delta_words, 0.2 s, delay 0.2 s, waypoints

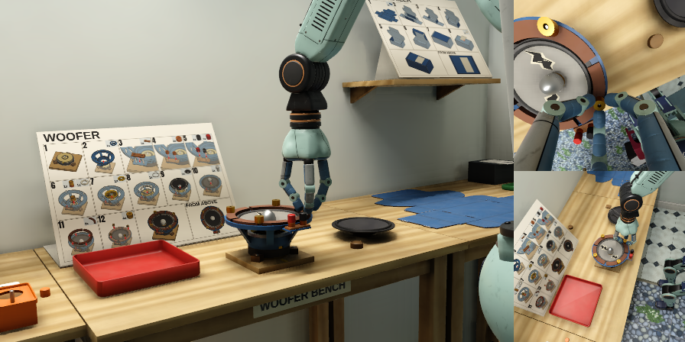R 92 206 1000, 0 100 0, 88 0 -47, 16, tips 0 -15 147, 15 8 147, -14 8 147. Base. Camera 321, 0 14 99, 100 3 0

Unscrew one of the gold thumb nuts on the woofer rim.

R right 1 ccw 11 close 16t500505499i495497498m505497498 B500500500
